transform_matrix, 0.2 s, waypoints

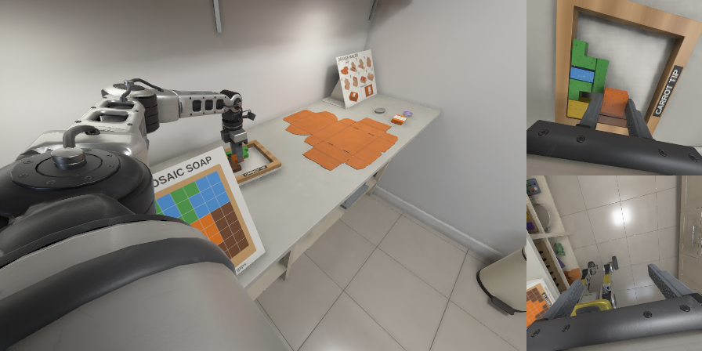R 365 -255 393, 0 0 -100, 0 -100 0, 110. L 415 579 62, 2 -1 -100, -17 -99 1, 38. Base. Head 49 42. Camera 95 63 497, 49 56 -67, 75 -66 0
right matrix: 1.000 -0.001 0.000 0.365 -0.001 -1.000 0.000 -0.255 0.000 0.000 -1.000 0.393; gripper: 0.110
left matrix: 0.986 -0.167 0.017 0.415 -0.166 -0.986 -0.010 0.579 0.018 0.007 -1.000 0.062; gripper: 0.038
base: 0.000 0.000 0.000
head: 0.850 0.734

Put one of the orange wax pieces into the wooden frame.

right matrix: 1.000 0.000 0.000 0.364 0.000 -1.000 0.000 -0.256 0.000 0.000 -1.000 0.394
left matrix: 0.983 -0.182 0.012 0.415 -0.182 -0.983 -0.012 0.579 0.013 0.009 -1.000 0.054; gripper: 0.028
base: 0.000 0.000 -0.001
head: 0.849 0.734
